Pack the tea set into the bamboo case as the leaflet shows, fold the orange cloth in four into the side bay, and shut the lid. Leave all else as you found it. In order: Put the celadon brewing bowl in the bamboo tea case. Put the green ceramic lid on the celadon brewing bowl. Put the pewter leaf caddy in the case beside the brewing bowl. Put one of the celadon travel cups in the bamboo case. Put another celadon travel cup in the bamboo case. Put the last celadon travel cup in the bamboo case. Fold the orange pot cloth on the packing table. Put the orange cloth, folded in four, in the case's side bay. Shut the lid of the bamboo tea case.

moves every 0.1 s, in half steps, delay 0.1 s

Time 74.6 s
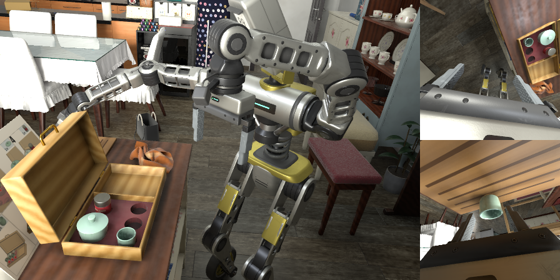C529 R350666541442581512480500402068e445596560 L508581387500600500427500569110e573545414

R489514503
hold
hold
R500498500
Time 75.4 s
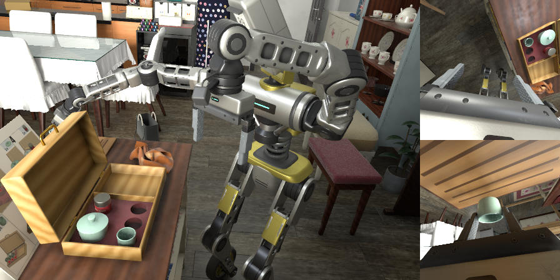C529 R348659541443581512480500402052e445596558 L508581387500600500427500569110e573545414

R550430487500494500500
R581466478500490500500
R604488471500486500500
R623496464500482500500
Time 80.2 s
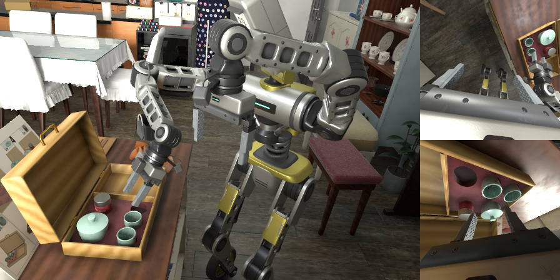C529 R448651434453583469551498414061e448584512 L508581387500600500427500569110e573544413

R453502638498548468500e475504629
R454506641498550466500e486512634
R454508641498552466500e499518634
R455508639498554466500e511522636
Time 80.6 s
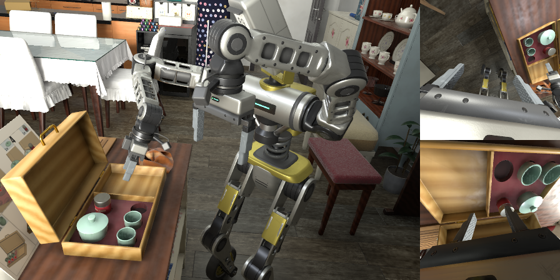C529 R439650463466592482517488402064e443584538 L508581387500600500427500569110e573545414

R457508640497554463500e524524628
R458506638497552463504e535526621
R456506635498552466500e541530608
R454506634498552466504e546528593
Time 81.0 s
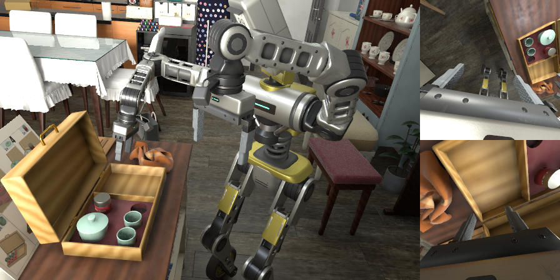C529 R429652492486598489475486404068e448589566 L508581387500600500427500569110e573545414

R449506631497554465500
R437506616493556464500
R415506592488558465500
R398508555485558468500
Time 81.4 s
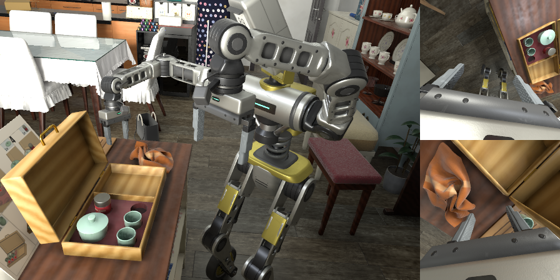C529 R417653519508599486436494424070e457595583 L508581387500600500427500569110e573545414

R391508507483552475500
R391508473480546483500
R401506462483540488500
R413506463486534491500
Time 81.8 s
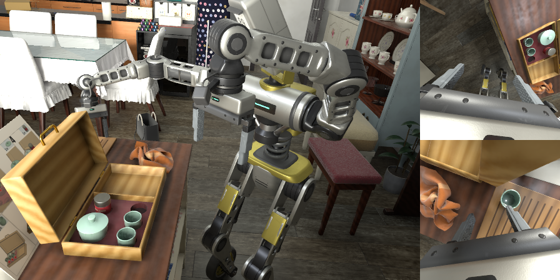C529 R394654520517593467412500453070e450594572 L508581387500600500427500569110e573545414

R444504471491522495500
R476502484
R496500494499502502500
R501502498499500502500
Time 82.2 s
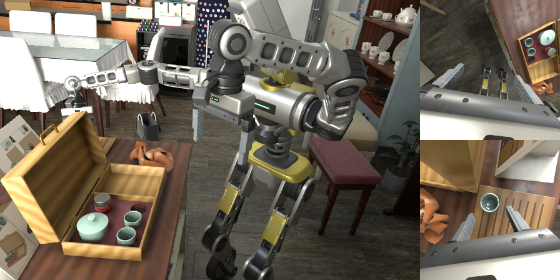C529 R385655516516590460406501465070e445596558 L508581387500600500427500569110e573545414

hold
hold
R503516490e498498493 Le498500499
R506540481
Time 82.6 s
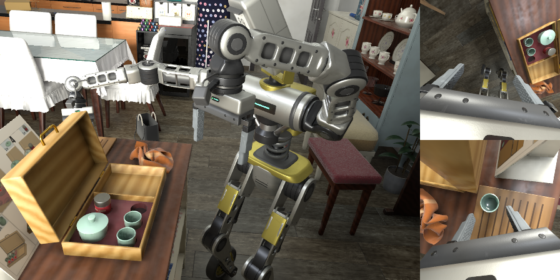C529 R385655515515590459406500465070e445596558 L508581387500600500427500569110e573545414

R509552473
R509554473
R507544477
R505532485500500500477
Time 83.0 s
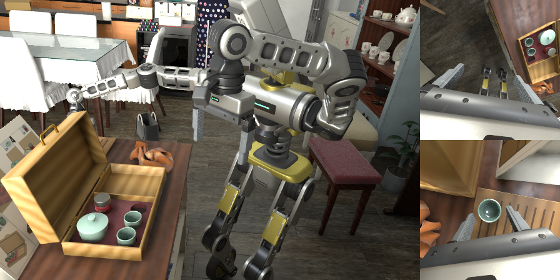C529 R386666510515590460406500465070e444598556 L508581387500600500427500569110e573545414

R503518490
R501508496
hold
hold
R505486504
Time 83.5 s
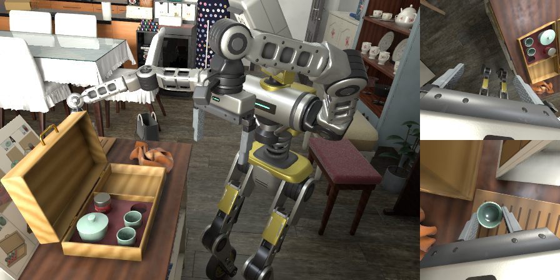C529 R387669509515590459406500465051e444600554 L508581387500600500427500569110e573545414

R509462511
R518438529
R533426547
R557430546500498500500
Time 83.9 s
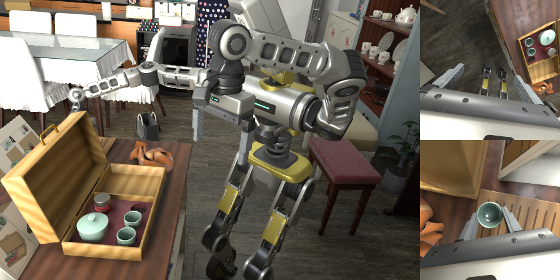C529 R389662511515590460406500465051e446596561 L508581387500600500427500569110e573545414

R582442531500496500500
R606462503500494500500
R625482477499490497500
R625494446499488497500
